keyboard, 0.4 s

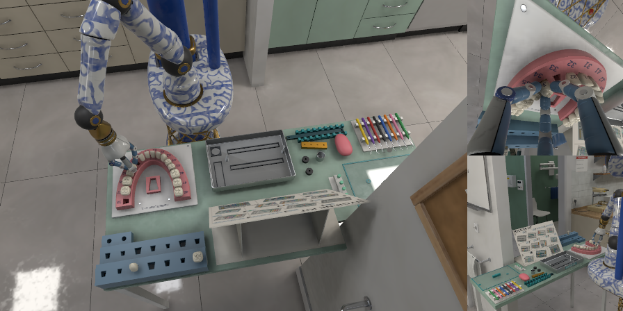R -352 964 508, 22 97 -12, 97 -21 14, 17, tips 0 -16 146, 15 9 146, -14 9 146. Base. Camera 1030, 0 87 50, 100 0 0

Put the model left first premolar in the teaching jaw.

> z4 thumb 0 -8 3 index 10 5 4 middle -9 5 4
